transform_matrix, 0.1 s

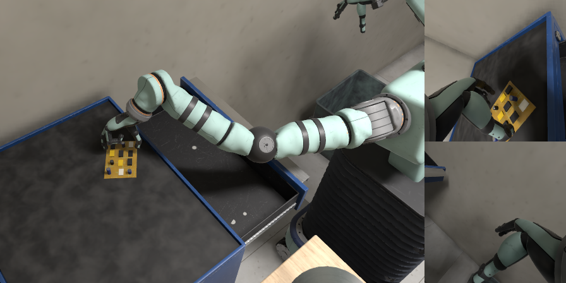R 368 3 1127, -7 0 -100, 100 0 -7, 81, tips 13 -10 103, 18 89 104, 3 90 105. L 467 768 993, -20 13 -97, -56 -83 0, 46, tips 12 1 102, 13 -79 103, 5 -36 62. Camera -149 1050 1824, 45 -45 -77, -64 -76 7
right matrix: -0.001 0.998 -0.069 0.368 1.000 0.001 -0.003 0.003 -0.002 -0.069 -0.998 1.127; gripper: 0.081; thumb: 0.013 -0.010 0.103; index: 0.018 0.089 0.104; middle: 0.003 0.090 0.105
left matrix: 0.801 -0.565 -0.199 0.467 -0.549 -0.825 0.133 0.768 -0.239 0.002 -0.971 0.993; gripper: 0.046; thumb: 0.012 0.001 0.102; index: 0.013 -0.079 0.103; middle: 0.005 -0.036 0.062

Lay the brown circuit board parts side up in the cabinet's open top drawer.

right matrix: -0.001 0.998 -0.069 0.368 1.000 0.001 -0.003 0.003 -0.003 -0.069 -0.998 1.127
left matrix: 0.827 -0.558 -0.071 0.458 -0.556 -0.830 0.047 0.774 -0.085 0.001 -0.996 0.993; index: 0.013 -0.080 0.103; middle: 0.005 -0.037 0.063
